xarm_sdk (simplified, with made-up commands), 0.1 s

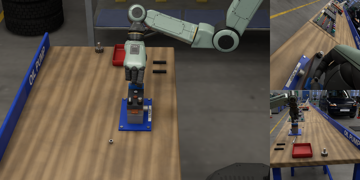R 543 62 927, 0 0 -100, 5 100 0, 0, tips 21 43 127, 25 69 130, 8 52 79, -13 49 71. Base. Camera 471 1494 1859, 5 -83 -56, -100 -5 -2
arm.set_servo_cartesian([543.4, 61.5, 926.6, -179.9, -0.1, 176.9])
arm.set_gripper_position(0)
arm.move_thumb(21.3, 42.6, 127.3)
arm.move_index(25.2, 68.7, 130.0)
arm.move_middle(7.8, 52.5, 79.4)
arm.move_ring(-13.5, 49.4, 70.7)
base.move(0.0, 0.0, 0.0)

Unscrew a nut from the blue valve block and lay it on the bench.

arm.set_servo_cartesian([543.0, 62.2, 929.9, -179.9, -0.1, 177.0])
arm.move_thumb(23.2, 51.9, 123.3)
arm.move_index(26.0, 59.8, 125.5)
arm.move_middle(8.7, 52.5, 76.8)
arm.move_ring(-13.5, 50.2, 68.7)
